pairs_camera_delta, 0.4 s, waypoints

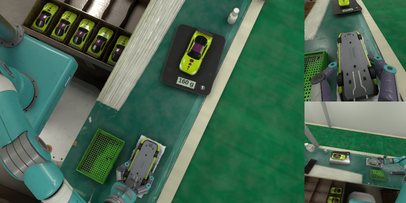R -38 209 981, 46 -52 72, 83 55 -13, 57, tips 0 -39 122, 10 31 123, -10 33 122. Camera 1047, -1 -21 -98

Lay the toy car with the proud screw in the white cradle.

position x=+0 y=+1 z=+7 rotation rx=+0.5 ry=-1.3 rz=+0.3 grip=-13 thumb thumb_x=+0 thumb_y=-1 thumb_z=+0 index index_x=+0 index_y=+1 index_z=+0 middle middle_x=+0 middle_y=+1 middle_z=+0
